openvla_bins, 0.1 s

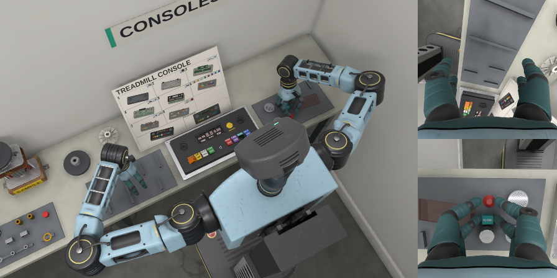R 335 -123 1560, 18 66 73, -88 44 -17, 21, tips 19 -18 131, 19 19 131, -19 19 131, -19 -19 131. L -287 133 1357, 0 39 92, -68 -67 28, 112, tips 19 66 131, 19 -66 131, -19 -66 131, -19 66 131. Base. Camera 1435, 0 -38 -92

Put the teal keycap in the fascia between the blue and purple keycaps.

128 128 128 128 128 128 7 128 133 126 128 121 124 128 121 124 128 135 124 128 128 128 128 128 128 255 128 128 128 128 128 128 128 128 128 128 128 128 128 128 128
